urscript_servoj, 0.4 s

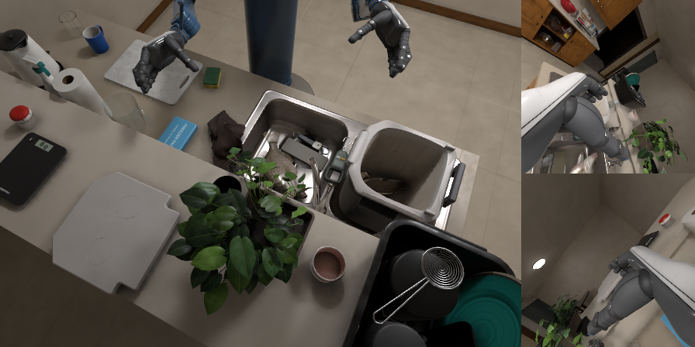R joints -34 17 32 141 -26 -32 140, 503 -569 499, 100 8 4, 7 -99 9, 136, tips 21 -15 175, 30 148 177, 6 149 178, -18 150 173, -40 147 146. L joints 7 14 -20 139 0 -60 110, 663 55 522, 59 -80 -8, -79 -60 17, 136, tips 21 14 175, 30 -148 177, 6 -149 178, -18 -149 173, -40 -146 146. Torso joints 550. Camera 1258 -504 1242, -41 12 -91, 32 95 -2
servoj([-0.6004, 0.3006, 0.5546, 2.4695, -0.4623, -0.5609, 2.4446]) # right
rq_move(0) # right
set_thumb([0.021, -0.015, 0.175]) # right
set_index([0.030, 0.148, 0.177]) # right
set_middle([0.006, 0.149, 0.178]) # right
set_ring([-0.018, 0.150, 0.173]) # right
set_little([-0.040, 0.147, 0.146]) # right
servoj([0.1179, 0.2389, -0.3510, 2.4236, 0.0027, -1.0546, 1.9230]) # left
rq_move(0) # left
set_thumb([0.021, 0.014, 0.175]) # left
set_index([0.030, -0.148, 0.177]) # left
set_middle([0.006, -0.149, 0.178]) # left
set_ring([-0.018, -0.149, 0.173]) # left
set_little([-0.040, -0.146, 0.146]) # left
set_torso([0.550])

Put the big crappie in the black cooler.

servoj([-0.6008, 0.2987, 0.5542, 2.4691, -0.4640, -0.5583, 2.4448]) # right
servoj([0.3525, 0.2253, -0.4938, 2.3410, 0.0630, -1.4317, 1.9167]) # left
rq_move(8) # left
set_thumb([0.022, 0.010, 0.177]) # left
set_index([0.030, -0.145, 0.178]) # left
set_middle([0.006, -0.145, 0.178]) # left
set_ring([-0.018, -0.146, 0.173]) # left
set_little([-0.040, -0.144, 0.147]) # left
